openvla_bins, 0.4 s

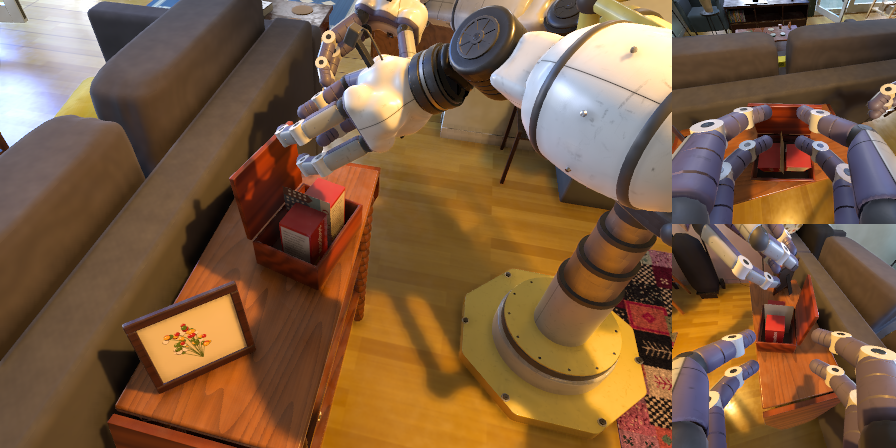R 40 -272 947, -42 91 -3, -89 -40 21, 92, tips 29 -59 235, 29 59 234, -29 59 235, -29 -59 235. L -48 -152 778, -71 15 69, 46 -65 60, 40, tips 29 33 234, 29 -32 234, -29 -33 234, -29 33 234. Camera 759, 0 -68 -73

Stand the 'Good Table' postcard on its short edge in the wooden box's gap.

128 128 128 128 128 128 117 128 128 128 128 128 128 128 128 128 128 128 128 136 111 104 128 128 128 51 128 128 128 128 128 128 128 128 128 128 128 128
